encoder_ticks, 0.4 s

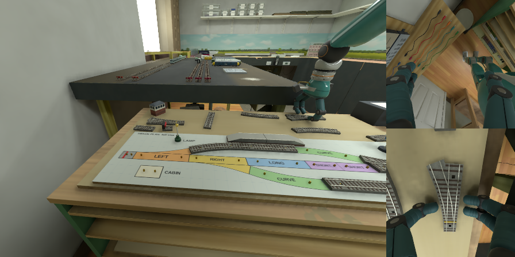R joints 44 103 -87 66 132 -49 5, 243 -743 16, 0 -3 -100, 70 -71 3, 42, tips 0 -30 130, 12 29 131, -12 29 131. L joints 99 116 -60 127 122 -102 124, 272 377 342, 0 0 -100, -9 -100 0, 126, tips 0 75 145, 12 -74 147, -12 -74 147. Torso joints 474. Base. Head -43 30. Camera 174 -62 255, 64 -59 -49, -68 -73 0
2543,3216,1053,2797,3555,1493,2099,42,0,-30,130,12,29,131,-12,29,131,3170,3363,1362,3491,3440,891,3461,126,0,75,145,12,-74,147,-12,-74,147,474,0,0,2048,1558,2385

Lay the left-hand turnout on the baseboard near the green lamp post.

2539,3210,1053,2793,3556,1499,2099,40,0,-26,130,12,27,131,-12,27,131,3170,3362,1362,3491,3439,891,3461,126,0,75,145,12,-74,147,-12,-74,147,474,0,0,2048,1560,2384
